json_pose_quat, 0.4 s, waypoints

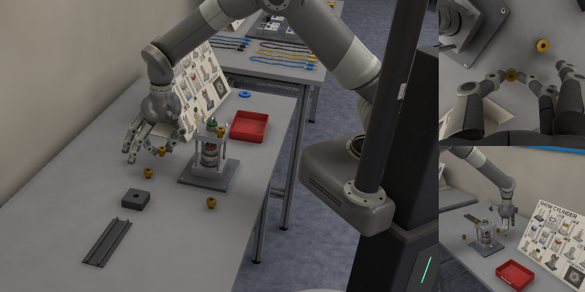R 500 377 54, 0 0 -100, 10 99 0, 20, tips 0 -25 176, 30 96 176, 0 19 178, -30 96 176. Base. Camera -653 909 824, 72 -46 -51, -51 -86 6
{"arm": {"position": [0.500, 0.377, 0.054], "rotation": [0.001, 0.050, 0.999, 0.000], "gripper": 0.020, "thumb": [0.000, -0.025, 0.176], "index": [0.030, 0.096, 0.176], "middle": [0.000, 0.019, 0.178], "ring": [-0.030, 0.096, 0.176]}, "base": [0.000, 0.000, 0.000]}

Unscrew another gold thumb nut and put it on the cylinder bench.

{"arm": {"position": [0.500, 0.377, 0.028], "gripper": 0.005, "thumb": [0.000, -0.023, 0.175], "index": [0.030, 0.100, 0.174], "middle": [0.000, 0.015, 0.177], "ring": [-0.030, 0.100, 0.174]}, "base": [0.000, 0.000, -0.001]}
